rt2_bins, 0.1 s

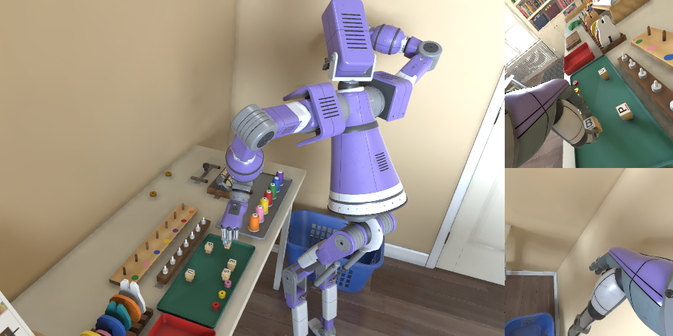R 451 -356 442, 0 0 -100, 100 0 0, 96, tips 15 -12 123, 21 106 124, 4 106 125, -13 107 122. L 43 490 70, 0 0 -100, 66 -75 0, 8, tips 15 -29 124, 16 -61 125, 7 -44 68, -10 -40 59. Base. Camera -760 1061 893, 68 -55 -48, -59 -80 8

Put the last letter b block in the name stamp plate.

0 128 128 128 128 128 128 0 128 128 128 128 128 128 128 128 128 128 128 128 129 128 132 128 128 171 255 128 128 128 128 128 128 128 128 128 128 128 128 128 128 128
